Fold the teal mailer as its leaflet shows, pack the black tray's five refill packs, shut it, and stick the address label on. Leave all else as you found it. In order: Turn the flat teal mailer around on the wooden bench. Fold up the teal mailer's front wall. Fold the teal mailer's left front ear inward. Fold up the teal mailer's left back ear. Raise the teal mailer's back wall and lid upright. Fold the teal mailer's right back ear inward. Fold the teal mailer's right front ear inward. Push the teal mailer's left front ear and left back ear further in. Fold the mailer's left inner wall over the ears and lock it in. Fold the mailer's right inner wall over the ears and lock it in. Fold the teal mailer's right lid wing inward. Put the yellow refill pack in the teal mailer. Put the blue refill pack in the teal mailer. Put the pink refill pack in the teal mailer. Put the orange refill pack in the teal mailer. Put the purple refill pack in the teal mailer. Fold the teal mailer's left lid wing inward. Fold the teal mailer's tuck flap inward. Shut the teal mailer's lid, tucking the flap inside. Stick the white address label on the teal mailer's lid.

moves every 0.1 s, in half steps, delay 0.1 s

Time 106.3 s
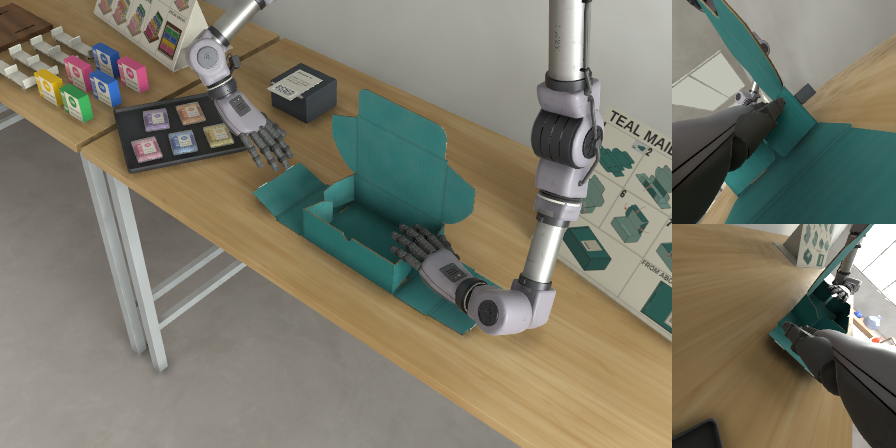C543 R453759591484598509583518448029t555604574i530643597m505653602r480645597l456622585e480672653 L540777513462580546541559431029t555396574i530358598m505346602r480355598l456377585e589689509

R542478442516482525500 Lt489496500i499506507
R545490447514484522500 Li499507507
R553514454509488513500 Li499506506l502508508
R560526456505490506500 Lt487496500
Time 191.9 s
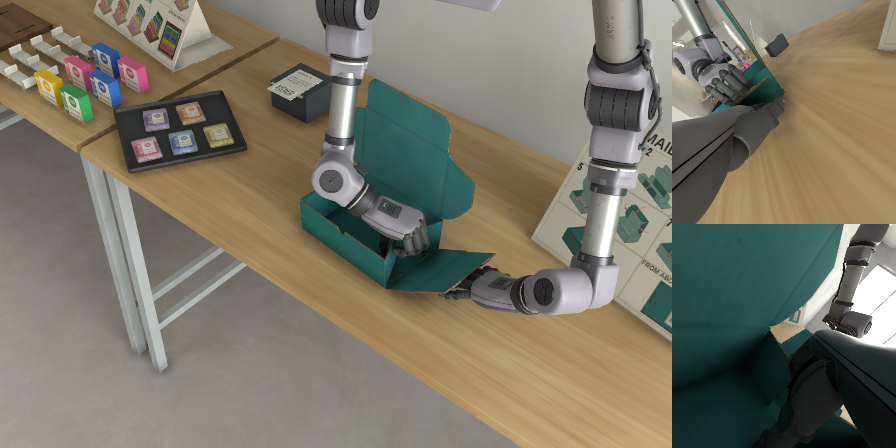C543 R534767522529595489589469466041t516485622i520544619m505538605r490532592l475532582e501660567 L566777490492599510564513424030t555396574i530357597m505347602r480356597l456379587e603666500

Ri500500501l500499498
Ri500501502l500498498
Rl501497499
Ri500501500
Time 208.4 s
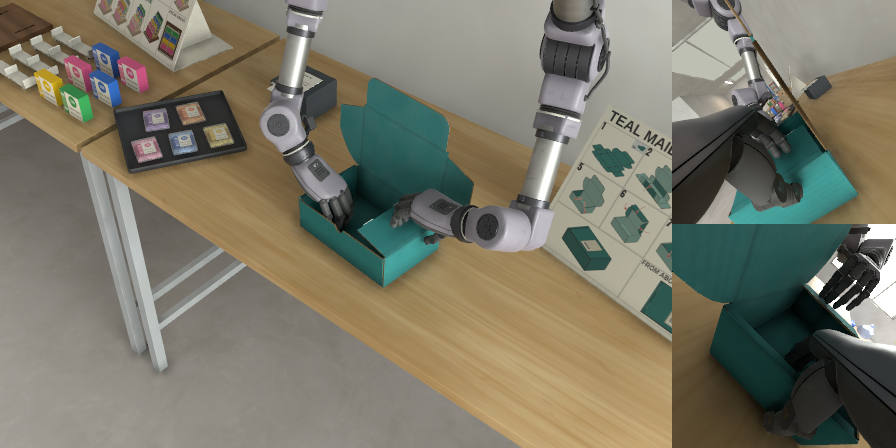C543 R493771555499600501582501442052t515513624i523580625m505580625r486581622l465581609e485654601 L535755525472591530562541433043t515482625i523423626m505424625r487425622l466424609e592662533

Rm500504501 L498508504485498486500i500501500m500501501
Ri500502500 L498508504485500486500i500503499
L497508502486500488500
Rt500501499m500504502 L498510504486500488500i500501500
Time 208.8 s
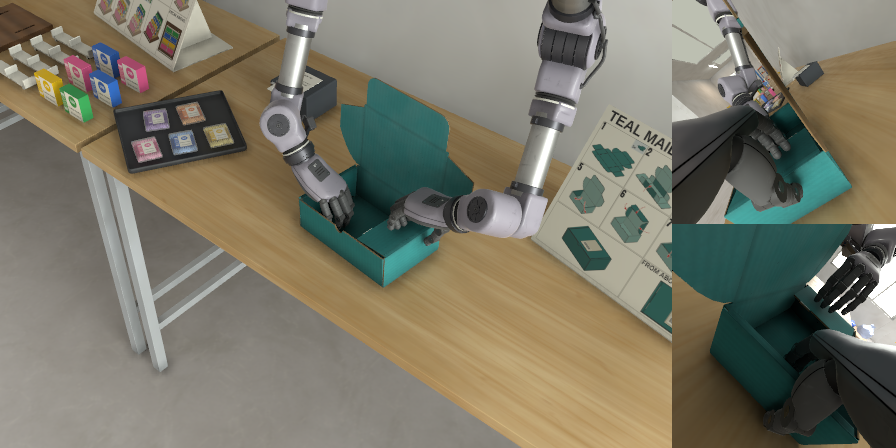C543 R493771555499600501582501442052t515514625i524581625m505581625r486581622l465581609e485654601 L535756526480596521565529430042t515482625i523424625m505426625r487425622l466424609e591660538

L498510504485500486500m500499500
L497510502485500486500
L497512502485500486500
L498512501488500487500
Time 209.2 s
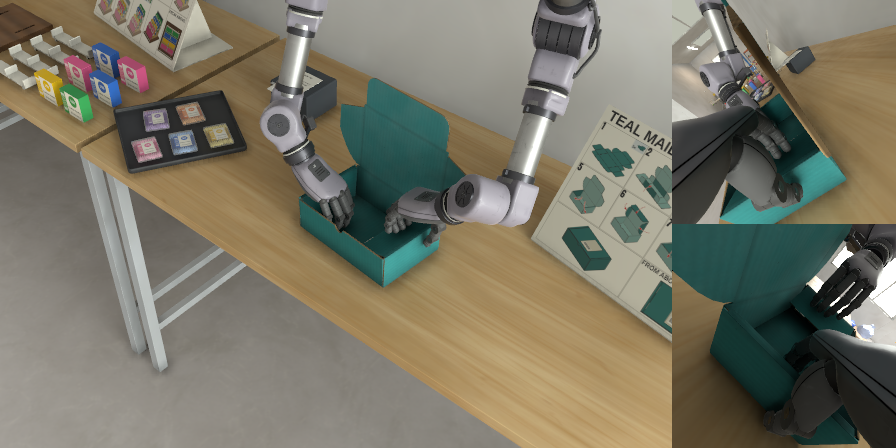C543 R493771555499600501582501442052t515514624i524581625m505580625r486581622l465581609e485654601 L534759526491599509568513428042t515482625i523425626m505425625r487425622l466424609e589658543

L500510503489500488500
hold
L502504499
hold
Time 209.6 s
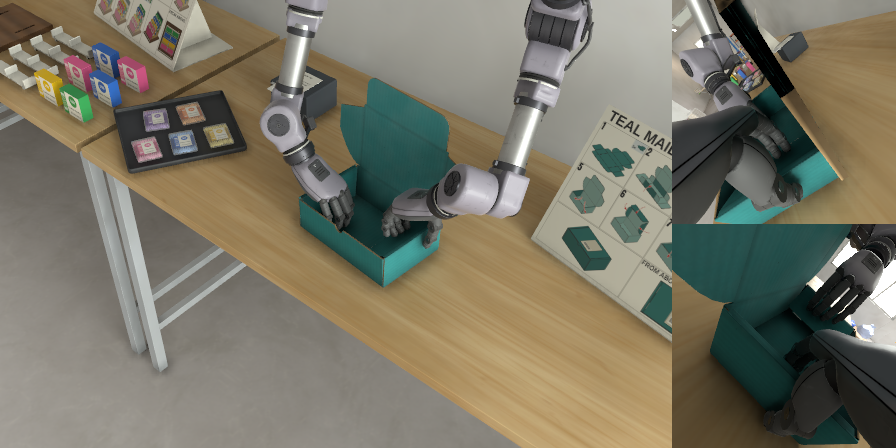C543 R493771555499600501582501442052t515514624i524581625m505581625r486581622l465581609e485654601 L534760527496600504568506427043t515482625i523425626m505424625r487425622l466424609e587657545

Rt501501500
Lm500501501
L503502498t500497500i500503500m500500501r500503500l500502500
L505506496t500494500i499506500r500506500l501505500
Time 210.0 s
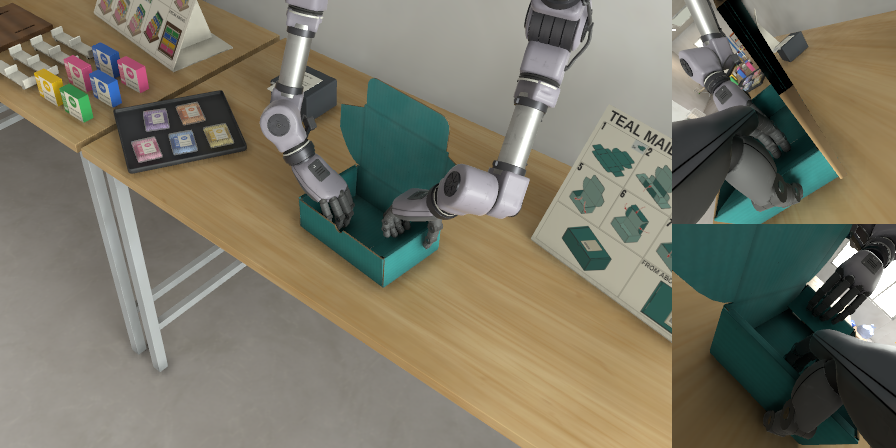C543 R493771555499600501582501442052t515514624i524581625m505580625r486581622l465581609e485654601 L534760527496600504568506427042t515481625i523425626m505424626r487425622l466424609e587657544

L506508495m500500499
Ri500501500 L507510492t500495500i500500499r501506500l501505500
L507512492t501493498i500506498m500503499r500502499l501504500
Rt499500500i500501501 L507512492i500506499r500502499
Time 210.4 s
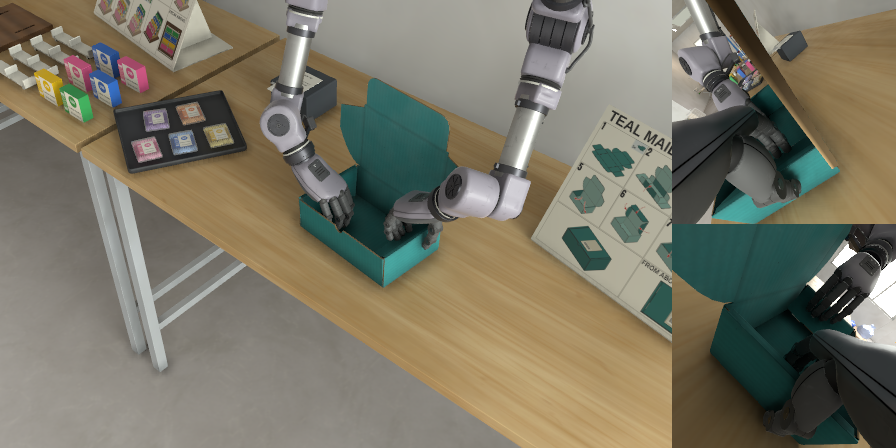C543 R493771555499600501582501442052t515514624i524581625m505581625r486581622l465581609e485654601 L535762526496600504568506427034t515475624i523427625m505425625r487430622l467430609e587658543

L507510492r500502499
L507510492t500498500m500501500
Ri500501500 L507508492t500498500m500501500r500501500l500501500
L507508492m500501500
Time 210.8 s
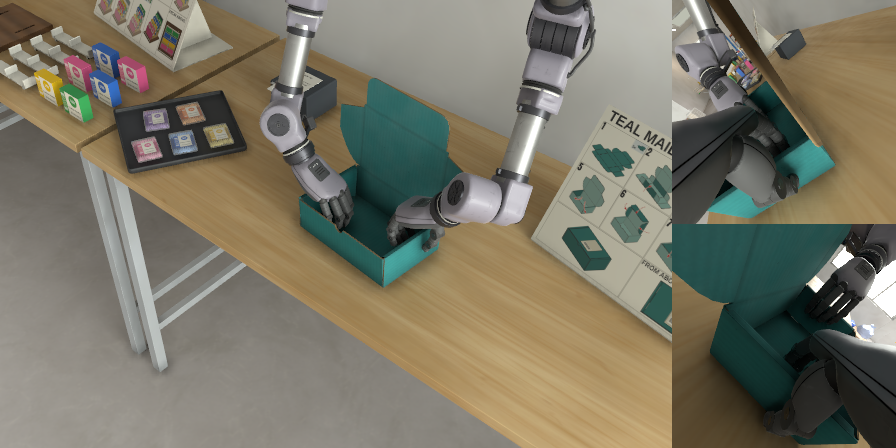C543 R493771555499600501582501442052t515513624i524580626m505580625r486581622l465581609e485654601 L536764525496600504568506427028t516471623i523430625m505427625r487431621l467432609e588659541

L507508492t500498500i500504500m500502500l500502500
Rm500504502 L505508494t500497499i500505499
L505504496t500496499i500506499m500502500
Lt500495499i499507499m500502500l500501500
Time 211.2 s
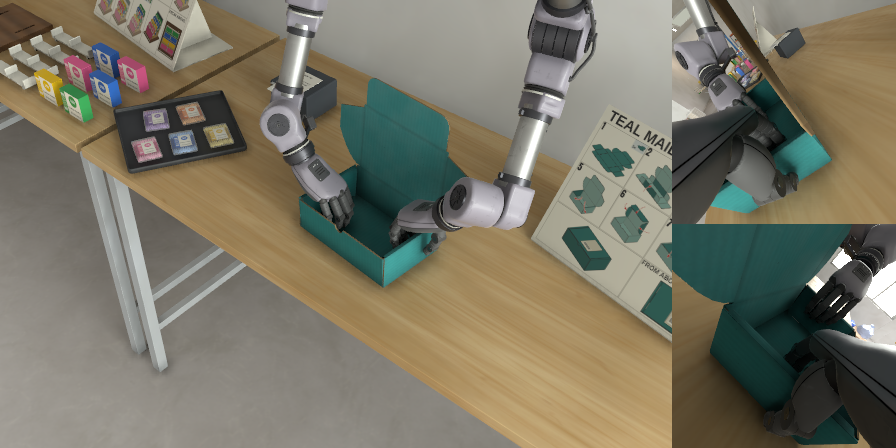C543 R493771555499600501582501442052t515513624i524581626m505581625r486581622l465581609e485654601 L537765524496600505568506427023t516468622i522431625m505429625r487431621l468433609e588660540

R502500499500500500500 L502500499500500500500t500495499m500502500
Lt500495499i499508499m500503500r500501500l500501500
Ri500499500m500502501 Lt501493498i499508498m500503499r500501500l500502500
Rm500499500 Lt501491497m500503499r500501500
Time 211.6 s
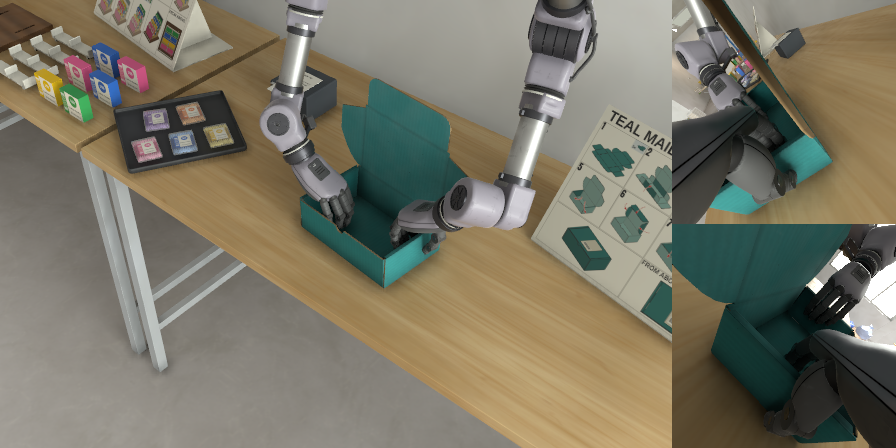C543 R493771554500600501582501442054t515513624i524581626m505583627r486581622l465581609e485654601 L537764524496600505568506427019t515466623i522433625m505432624r487432621l468435609e588660540

Lt501489497i499508498m500503499r500502500l500502500
R500504500m500499499 Lt501488496
R500508500502500503500m500498499 L502504499t501487496i499509498r500502500
R498512501 L505506496499500498500t502486496i499510498m500503500
R498510501502500503500m500498500 L505508494t502485495i499511497r500502499l500502500
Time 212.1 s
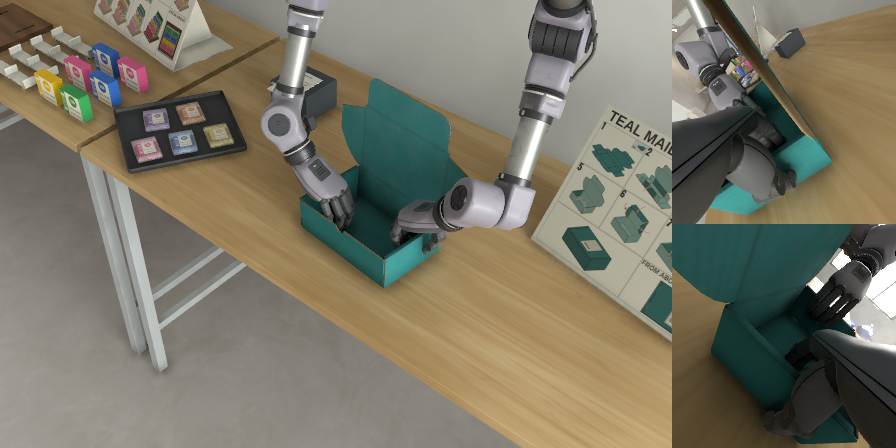C543 R493771554499600501582501442053t515513624i523580626m505582625r486581622l465581609e486654601 L537765524496600505568506427018t515465622i522433625m505432625r487432622l468436610e588660540

L507508492t502485495i499513497m500505499r500503499
Rm500497500 L507508492
Rm500496500 L507508492t502484494i499514496m500506498l500503499
L505508494503502490500t502483493i499515496
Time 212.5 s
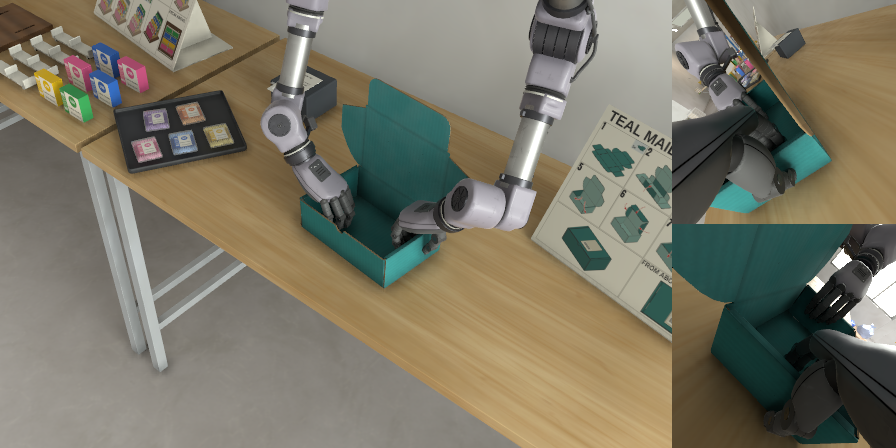C543 R493771554499600501582501442053t515513624i524580625m505583625r486581622l465581609e486654601 L537765524496600505568506427017t515464622i522433625m505432625r487432621l468436610e589660539

R498510501m500496501 L505508494510502483500
Ri500499500m500496501 L504508495516502478500t503481492i499516495l500501500
L504510495521500475500
L505510496523500471500t503479491i499517495m500506499
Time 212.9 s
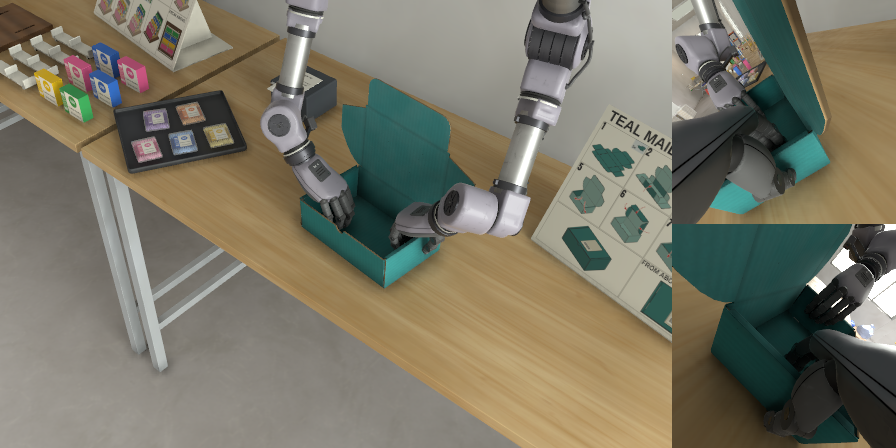C543 R493771554499600501582501442052t515513624i524580625m505581625r486581622l465581609e486654601 L537765524509598517568506427016t516464622i522433625m505432624r487432621l468435609e584663535

L505510496523502471500t503478490
L506510498523502471500t503476489i499518494m500508498
L507510500522502472500t504475488
Rm500496501 L508510501519500476500t504473488
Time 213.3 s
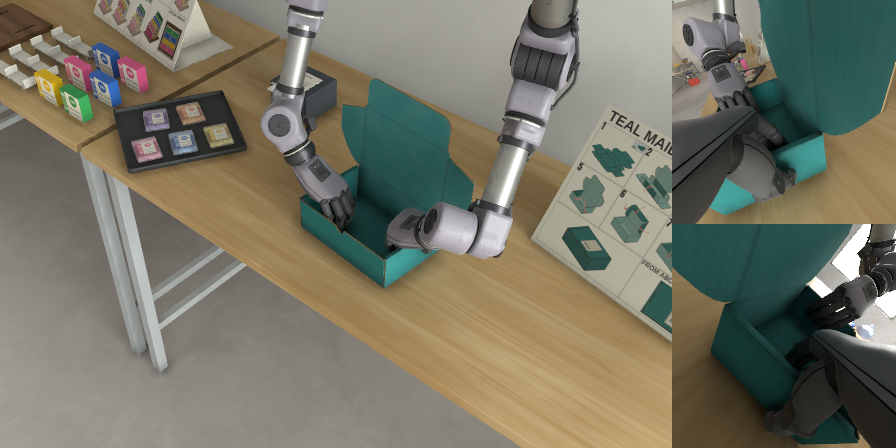C543 R493771554499600501582501442052t515513624i524580625m505581625r486581622l465581609e486654601 L537765524526591532567506426016t515465623i522435625m505433624r487432621l468433610e578668527

L508510501515500479500
L511508502508500484500
hold
L512508503
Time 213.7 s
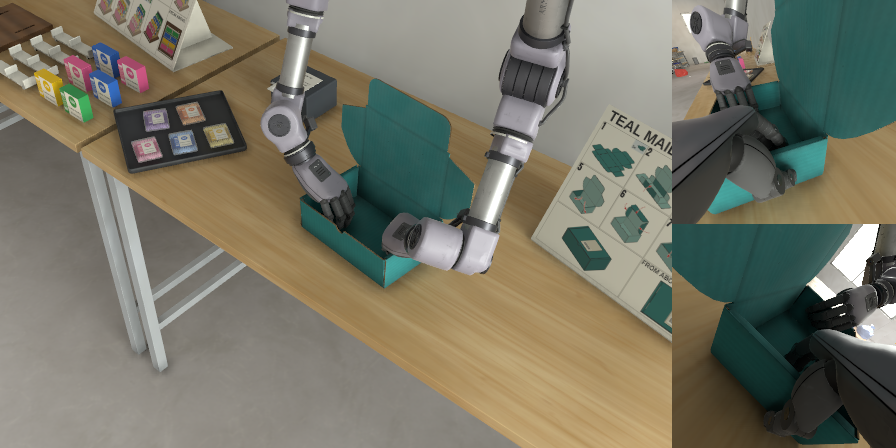C543 R493771554499600501582501442052t515513624i523580625m505581625r486581622l465581609e486654601 L537765524533587538568506427016t515465623i522435625m505433624r487431621l468432610e575670523

hold
L512508503502498496500t505472486m500507499
L514504499507500500500
L515498497514500505500
L514494495517500510500
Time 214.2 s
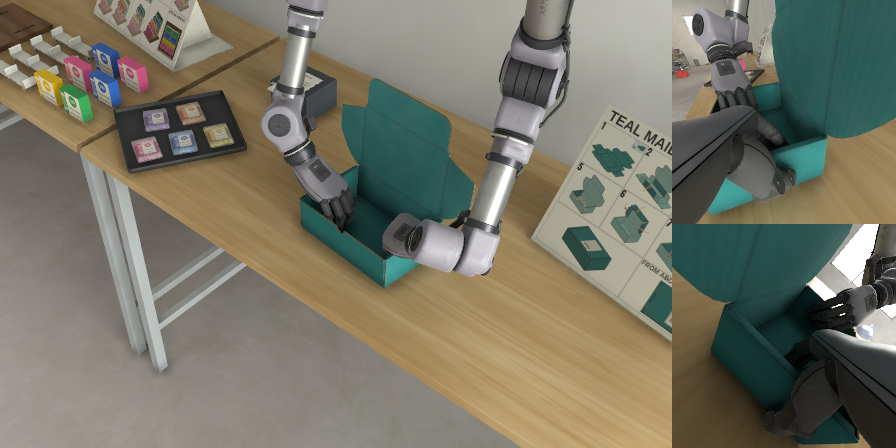C543 R493771554499600501582501442052t515513624i524580625m505581625r486581622l465581609e486654601 L537765524531586540567511427015t515464622i522435625m505433625r487431621l468433610e575670521

L511488495518500511500t504472487i498519494m500509498r500505499
L508488494515498511500
L506490495513498508500i498521493l501504499
Rm500500501 L505494496508500504500i498522492m500509497r500504499l501504499
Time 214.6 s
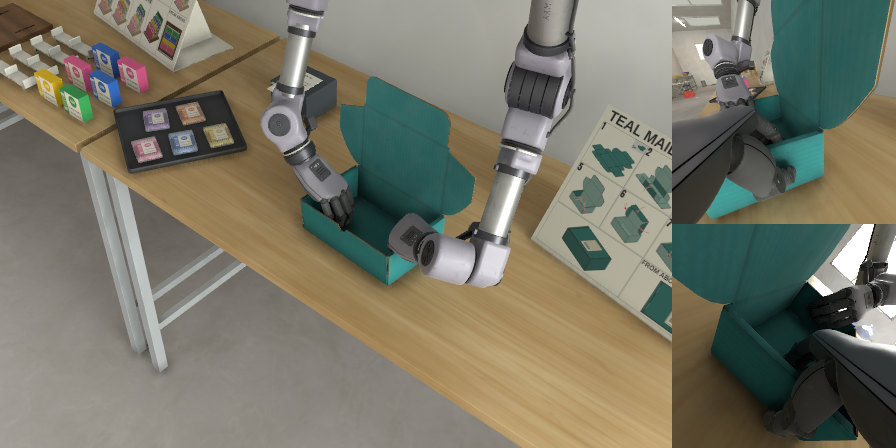C543 R493771554500600501582501442051t515513624i524581625m505578625r486581622l465581609e486654601 L539763523523584550566525429011t517460622i522434626m505434625r488434621l468435609e577671516

hold
Rm500501501
Rm500501501
Ri500498500m500502501
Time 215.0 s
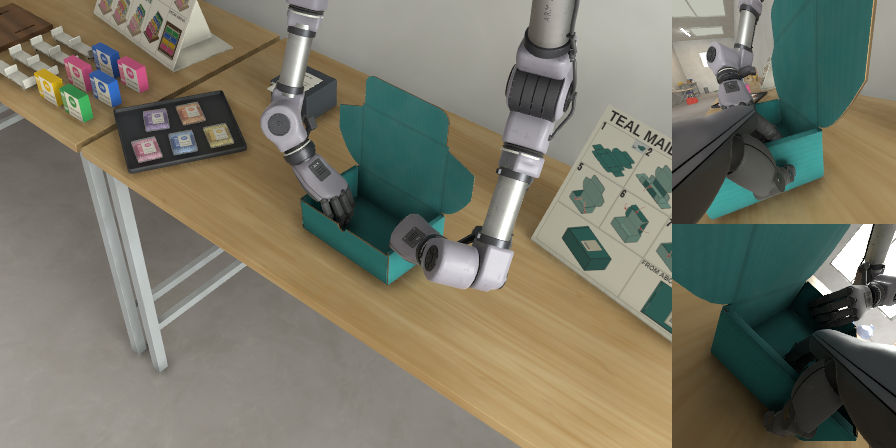C543 R493771554500600501582501442051t515513624i524581625m505578625r486581622l465581609e486654601 L539763523522583551565527429009t516460622i522436626m505436625r488437621l469438609e577672516

Lt503474488i498522492m500507498
Rm500502501
Rm500503501 L500502500496500495500t502480491i499518494m500505499r500501500
Ri500497500 L498510501488500487500t502483493i499516495m500504499
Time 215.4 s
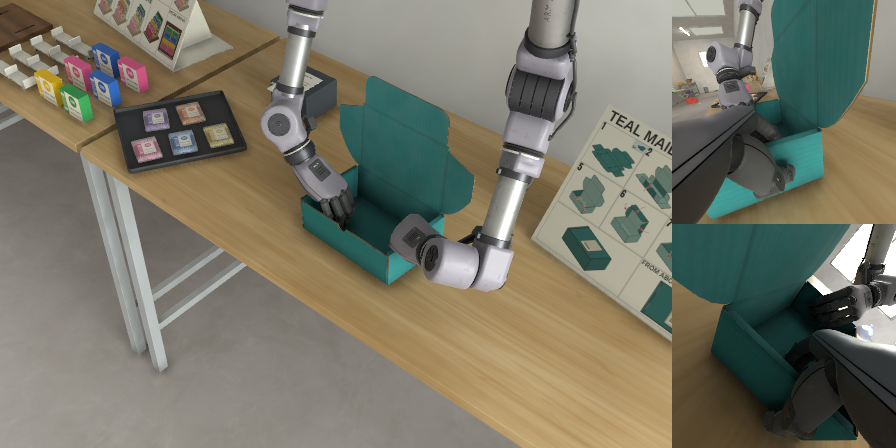C543 R493771554500600501582501442051t515513624i524581625m505578625r486581622l465581609e486654601 L539763523523583550565524428008t516460622i522437626m505437625r488437620l469438609e576671516

Rm500504501 L498516504484498485500t501486494i499514495m500503499
L498518504484498485500t502487495i499513496m500502499
Rm500505502 L498520504485500486500t502487495i499511496l500500501
Ri500496501 L498524504490502490500t501488496i499510497
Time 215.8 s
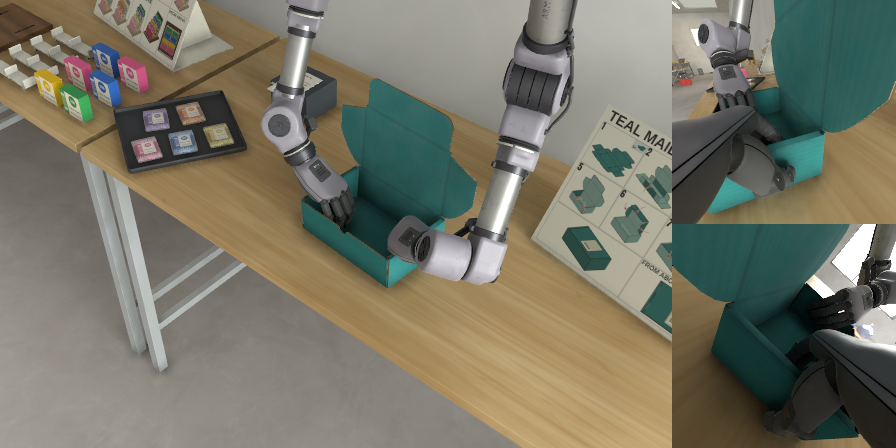C543 R493771554499600501582501442051t515513624i524581625m505578625r486581622l465581609e486654600 L539765523532585542568510427009t517461622i522438625m505437625r488437621l469438609e575670520

L500520503494500495500t500489496m500503499
Rm500506502 Lt499489496l500502500
hold
Rm500507501 L503514500t499489496i499509497l500502499
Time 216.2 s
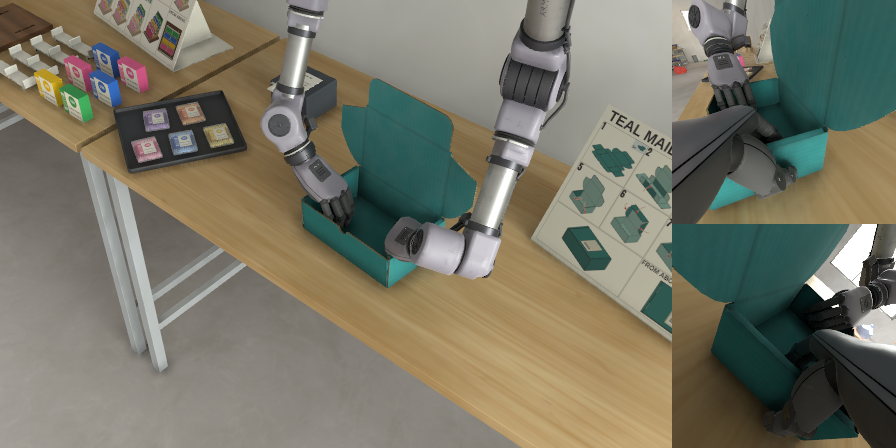C543 R493771554500600501581501442051t515513624i524581626m505579625r486581622l465581609e486654601 L538767523533586538568506427010t517462623i522438625m505437625r488437621l469438610e575670521

Lt499488496l500502499
L503510500t501478491i499515495m500506498
Ri500496500m500506501 L503506500t502472486i499518493m500508497r500502500l500501500
L504500499507500500500t502472486
Ri500495499 L504494499513500508500t502472486i498518493r500503499
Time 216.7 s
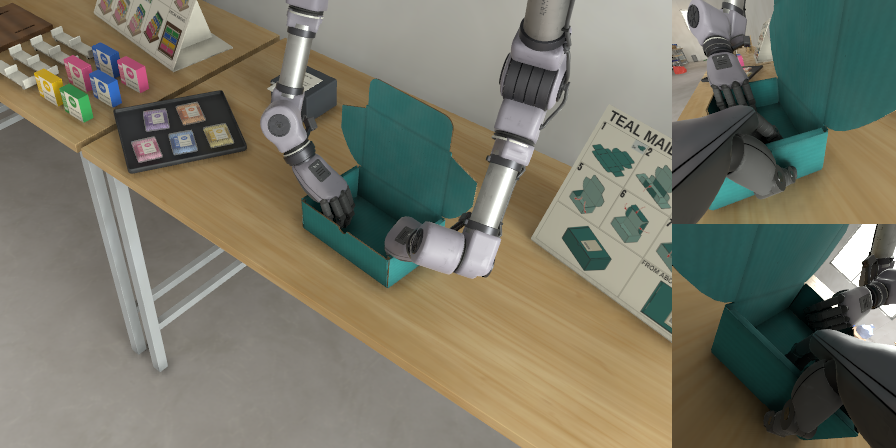C543 R493771554500600501581501442053t515513624i524581626m505581625r486581622l465581609e486654601 L538766523532586539567508426007t517461622i522440625m505439624r488438621l469439609e575670521

L503488498518500511500r500503499l500501500
L502484496521498515500t503472486i499518493l500501500
L501484492519498513500
Rm500505502 L502486493517496510500
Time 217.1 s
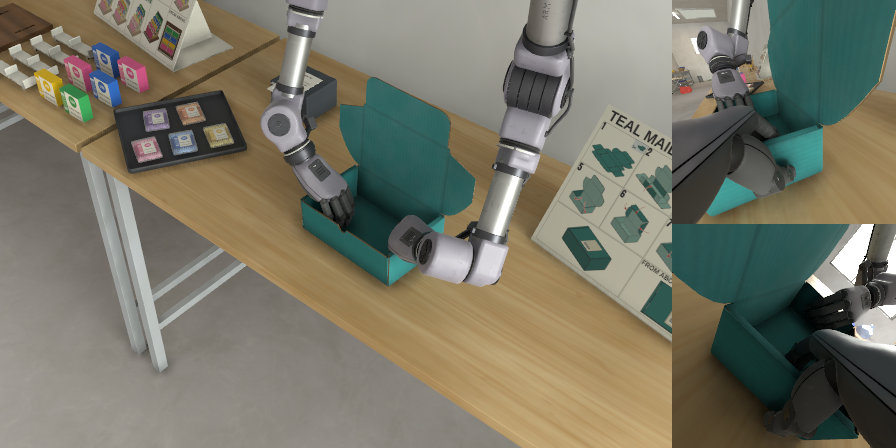C543 R493771554500600501581501442052t515513624i524581625m505581625r486581622l465581609e486654601 L539764523524584548565523427004t516460622i522440625m505441623r488441620l469440609e576671517

L502490496512496506500t504472486i498520492m500505499r500501500l500501500
Ri499494500
R497514500
hold
L501494494504496499500
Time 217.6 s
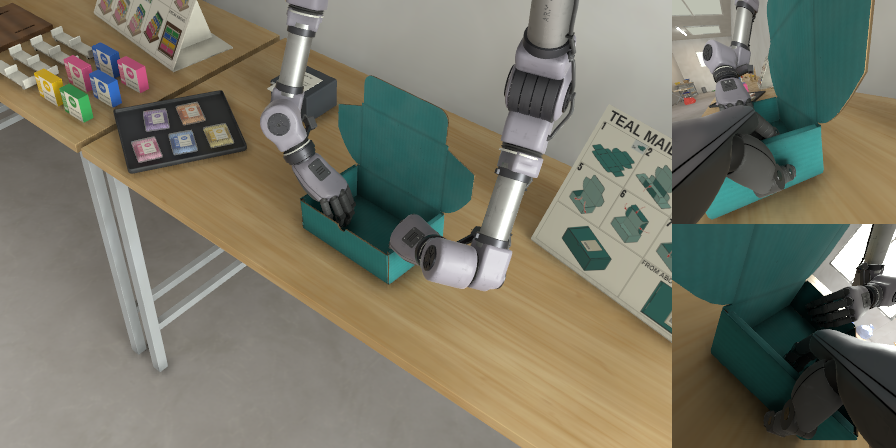C543 R493771554500600501581500442052t515513624i524581625m505581625r486581622l465581609e486654601 L539764524522584550564526428004t516460623i522441626m505442624r488441620l469440609e576672515

Ri499494501 L499500496498496494500t503478490i499516494m500502499r500500501
Rm500505503 L499506498491496487500t503482493i499513495m500501500r500499501
Ri499493500 L498512501484496482500t502485495i499512496m500500499
L498516504482498479500t502488495i499510496m500500499l499500500
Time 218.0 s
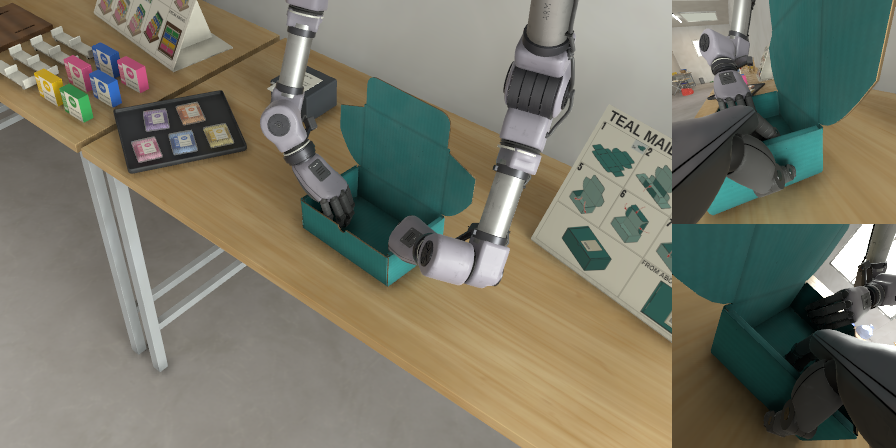C543 R493771554500600501582501442051t515513624i523579626m505580626r486581622l465581609e486654601 L539766523528586543567515427005t516460623i522440626m505441625r488441621l469441609e576671519

L498516504487500482500t502489496
Ri500502500m500505502 L500516503t502490496m500501500
Ri500505500 L500520503t499491497i499508498
Ri500505500 L501524502502500496500t499492497i499507498
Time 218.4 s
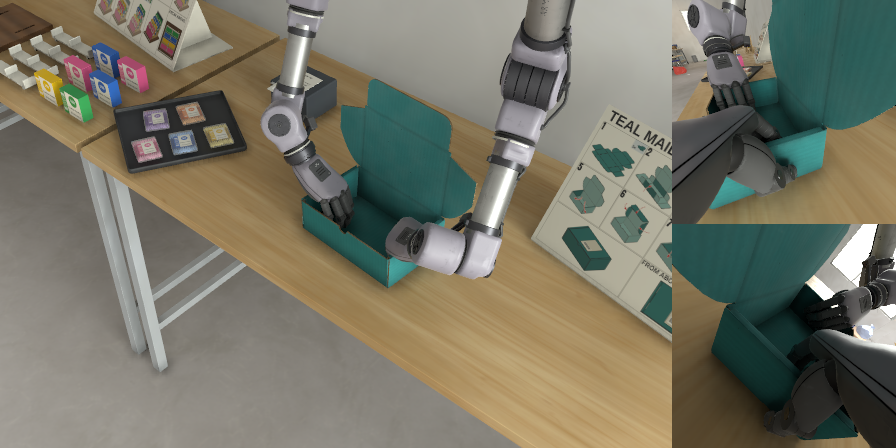C543 R493771554499600501582501442050t515513624i523577625m505581625r486581622l465581609e486654601 L538767523533587537567506426005t518461623i521441625m505440624r488440621l469440609e575670521

Ri500504500m500505502 L501522502
Ri500503500
Ri500503500
Lt499491497
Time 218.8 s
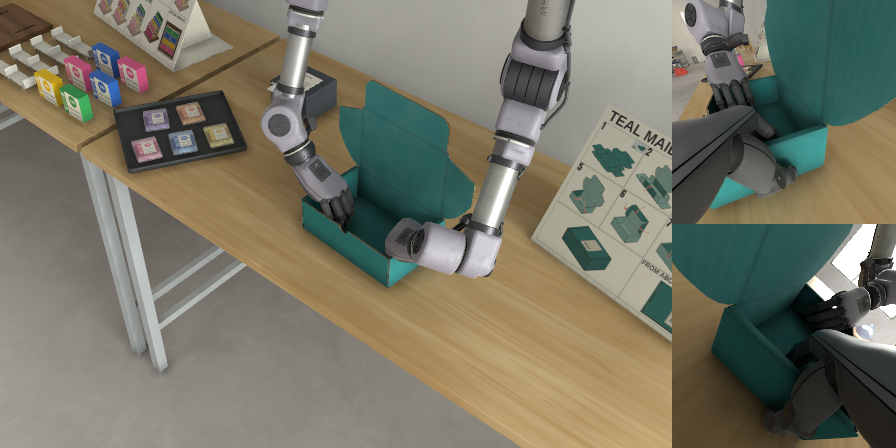C543 R493771554499600501582501442052t515513624i524580625m505581625r486581622l465581609e486654601 L538768523532588536567505426006t518462623i521442625m505441624r488440621l469440609e575670521

Ri500503500 Lt499492497i500505498
L507514502507498492500t499496499i500502499
L512508506507494492500t501500500i500499500
Rm500504502 L514502505t500501500m500499500r500499500l500499500
L514496505i500499500m500498500
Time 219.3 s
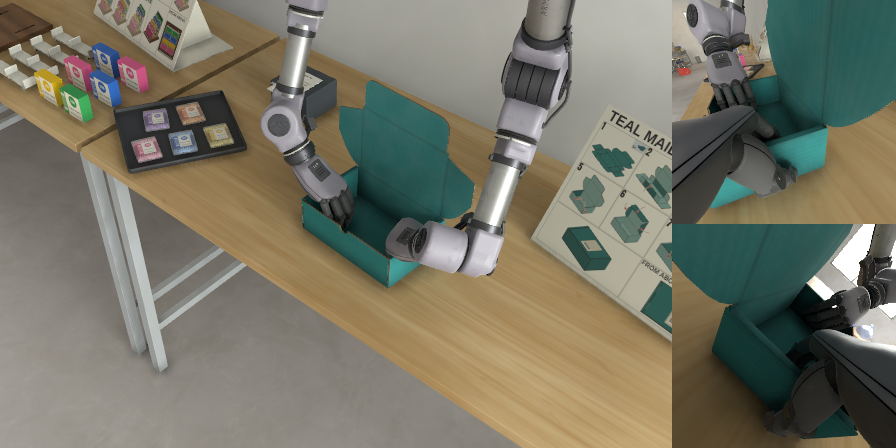C543 R493771555499600501582501442054t515513624i524582625m505582625r486581622l465581609e486654601 L538768524531588536569505428008t517464624i522441625m505441624r488440621l469440609e576670522

Ri500499500 L512494503t500500499i500499500m500498500r500498500l500498500
Rm500502502 L508494501t500501500i500498500m500497500r500497500l499497500
Ri500499500 L504494499500498500500t500506500i501493500m500494500r499494500l499494500
Ri500498500 L502496499495498504500t499511501i501489500m500491501r499491501l498492500
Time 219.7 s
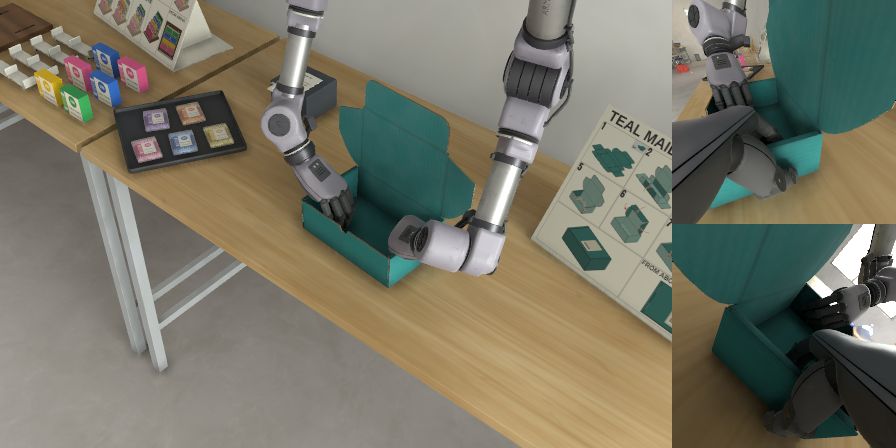C543 R493771554499600501582501442053t515513624i524582625m505581625r486581622l465581609e486654601 L540766524533587538569505428014t517466624i522437625m505437624r488436621l468436609e577670523

L502496499488498511500t498513501i501488500m500489501r499489501l498490500
L500494500484498519500t498513501i501490500m500488501r499488500l498489500
Rm500502502 L500484500483498520500t499513500i501491500m500488500r499489500l498490500
L494472495481500519500m500493500l499493500
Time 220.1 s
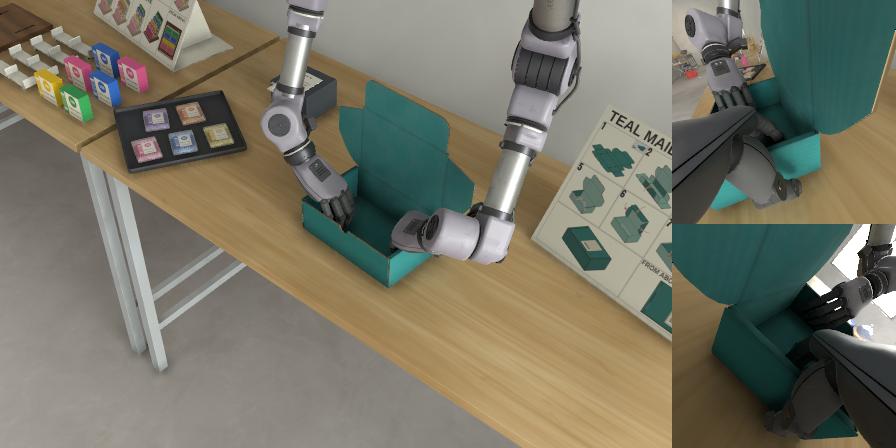C543 R493771554499600501582501442052t515513624i524580625m505581625r486581622l465581609e486654601 L540764524522593528570505429044t515482625i523423625m505422625r486422622l466423609e582666530

L491460492481500521500m500498500r500498500
L492450489479498525500
L495438476481496529500
L495428459485496531500
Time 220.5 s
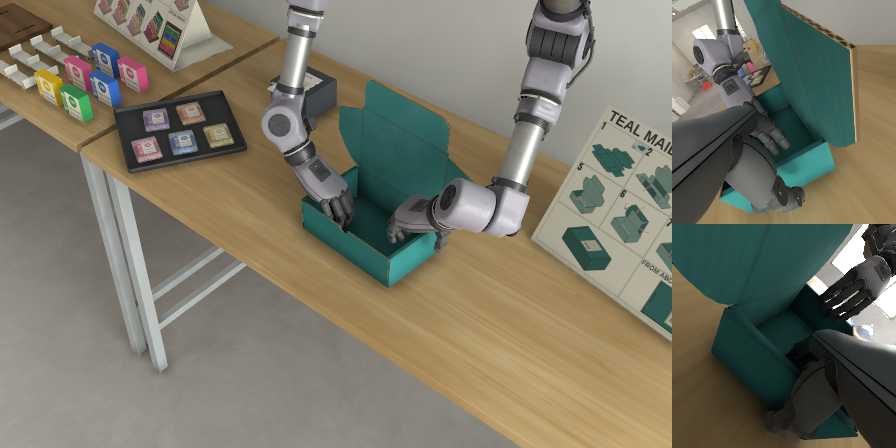C543 R493771554499600501582501442052t515513624i524580625m505581625r486581622l465581609e486654601 L537753520504599514570507429052t515486624i523420625m505420625r486420622l465420609e590659540

L506430444492490526500
Ri500499501m500502502 L520440436497478520500
L536458437501470512500
Ri500500501 L547474446503466508500
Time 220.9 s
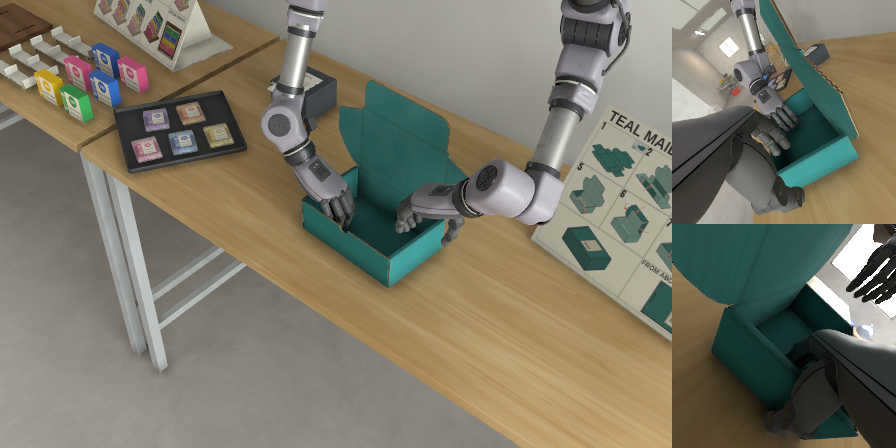C543 R493771554499600501582501442052t515513624i523579626m505581626r486581622l465581609e486654601 L541740507488599510578516439052t515487624i523420625m505420625r486420622l465419609e604655536

Ri500501500m500502502 L563490461503464508500
L578502478503466508500
Ri500501499 L590512494505466506500
L596516506503466508500
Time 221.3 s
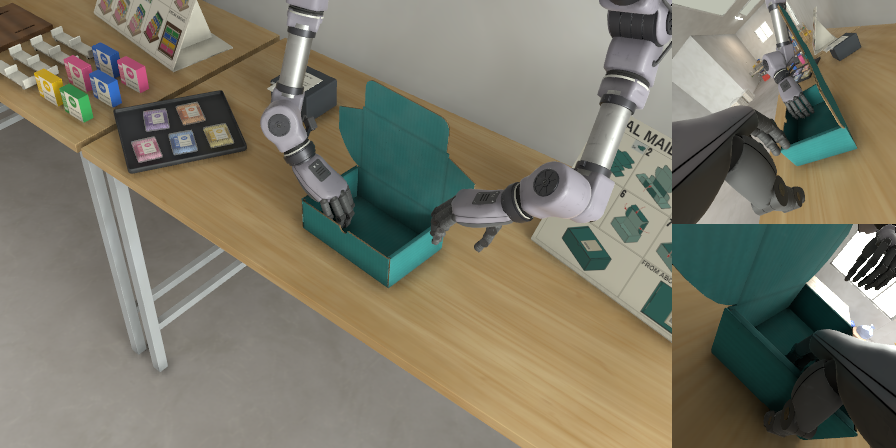C543 R493771554500600501582501442052t515513624i523580625m505580626r486581622l465581609e486654601 L559740502478597509590523464052t515487624i523420625m505420625r486420622l465419609e620646533

Rm500502501 L589520534502470506500
Rm500502501 L572524564501476502500
L553526585500482500500
L537522592500488500500
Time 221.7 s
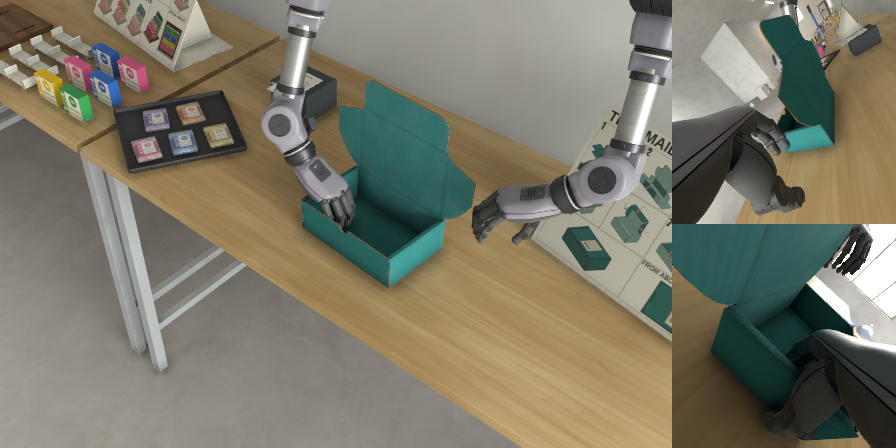C543 R493771554499600501582501442052t515513624i524581625m505581625r486581622l465581609e486654601 L572744516474597506594526480052t515487624i523420625m505420625r486420622l465419609e623638540

L529518583499492498500
L522514568499494498500
L512508541
Ri500499501m500501502
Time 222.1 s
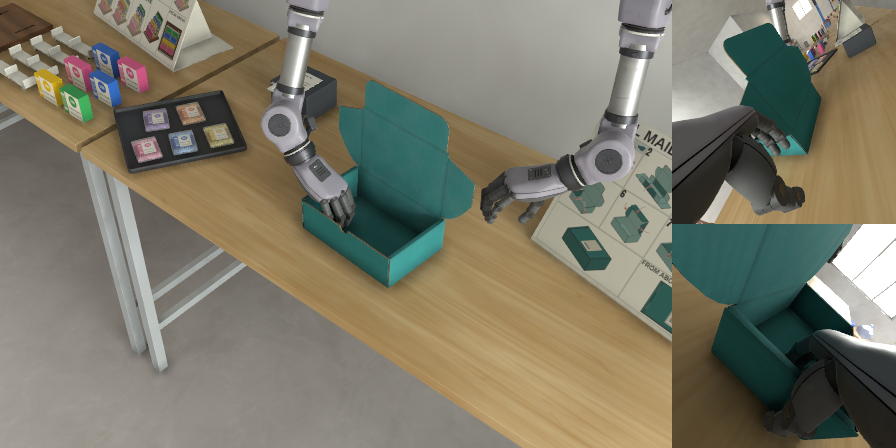C543 R493771554499600501582501442053t515513624i524581625m505581625r486581622l465581609e486654601 L576746528475597504595526483052t515487624i523420625m505420625r486420622l465419609e619635548

L501502502
Ri500498500
Ri500499500 L499500498
L482500486
Ri500499500 L458500469
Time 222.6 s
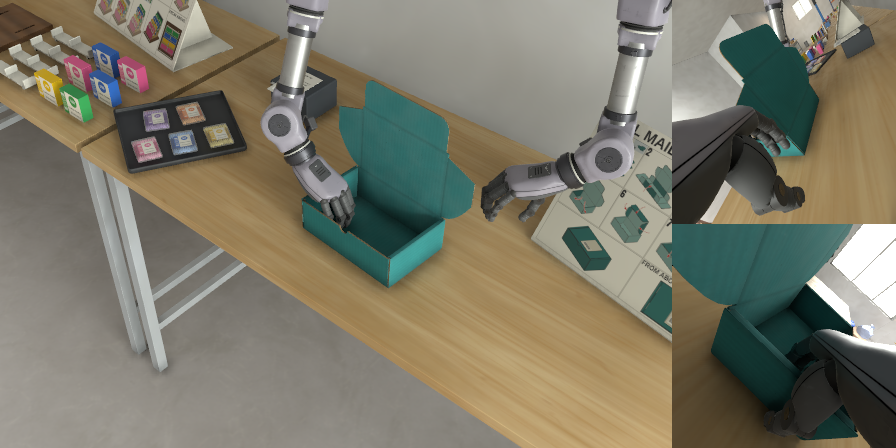C543 R493771554499600501582501442052t515513624i524580626m505580625r486581622l465581609e486654601 L576747528475597504595525483052t515487624i523420625m505420625r486420622l465419609e619635548

L440500459500506500500
L435500458501514502500
L441500467501520502500
L452500475500526500500m500498500
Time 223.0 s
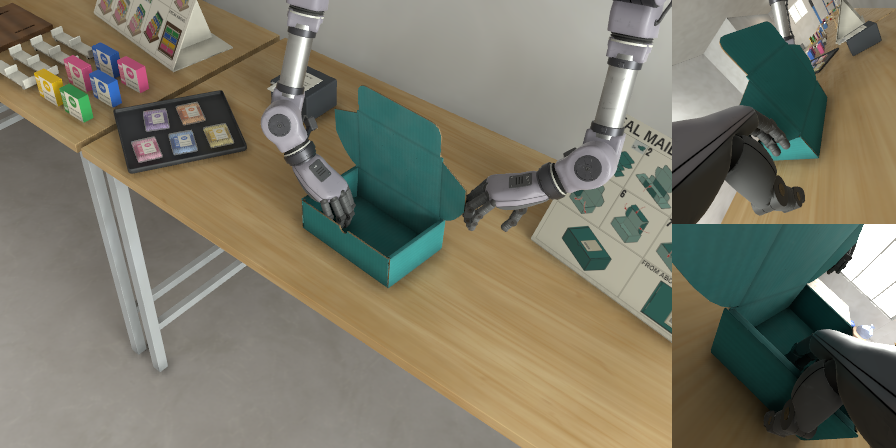C543 R493771554499600501582501442052t515513624i523580625m505580625r486581622l465581609e486654601 L562747519475597507593526474050t515487624i523420625m505422625r486420622l465419609e616641544

L462500486500528500500
L469498491501530502500m500496500
L471498494501530502500m500496500r500499500
Rm500503502 L471500494500530500500m500496500
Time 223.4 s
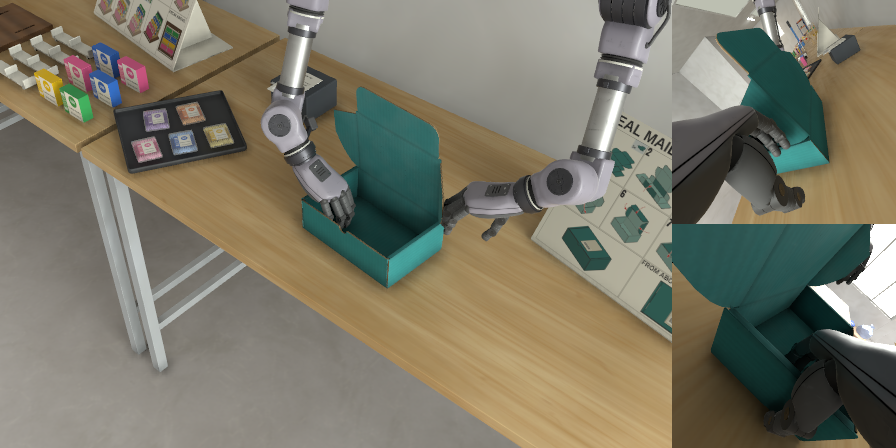C543 R493771554499600501582501442051t515513624i523580625m505580625r486581622l465581609e486654601 L556746517477597512586526457051t515487624i523420625m505421625r486420622l465419609e613648539

L473500497502530499500
L477500499502530499500
L478500501500530500500
L478500504500530500500
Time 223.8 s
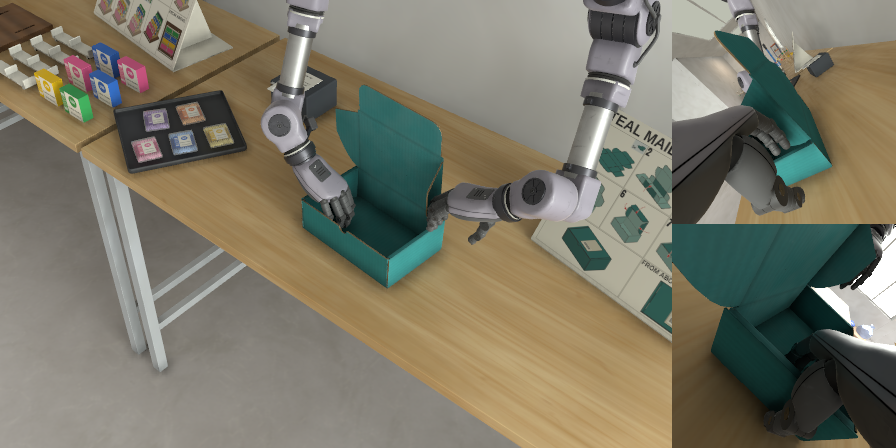C543 R493771554499600501582501442052t515513624i523580625m505580625r486581622l465581609e486654601 L550746517481597517573526436053t515487624i523420625m505419625r486419622l465419609e608653536

L478500507500530500500
L477502509500530500500
L475502513500530500500
L473500515502530499500m500500501
